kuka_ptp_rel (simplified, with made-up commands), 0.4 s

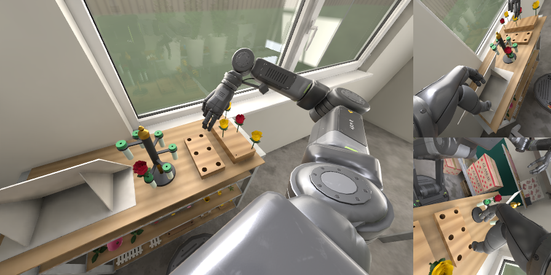R joints 74 75 -61 104 124 -84 -86, 379 -308 240, 25 10 -96, -35 94 0, 62, tips 15 8 124, 24 85 125, 6 85 125, -10 40 66, -21 39 59. L joints 108 81 -63 118 116 -90 2, 312 297 403, 0 0 -100, -71 71 0, 46, tips 15 -16 124, 24 -77 125, 6 -78 125, -10 -40 66, -21 -39 59. Torso joints 377. Base. Head -35 47. Camera 56 -46 590, 56 -40 -73, -58 -82 0

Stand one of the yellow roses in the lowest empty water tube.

R: PTP_REL {A1 -0.13, A2 -1.48, A3 -1.34, A4 -17.11, A5 -0.63, A6 -8.01, A7 -13.77}
R: GRIP(62.0)
L: PTP_REL {A1 -0.12, A2 0.14, A3 -0.06, A4 0.15, A5 -0.04, A6 0.17, A7 -0.07}
L: GRIP(46.6)
SET_torso({t1 1.1})
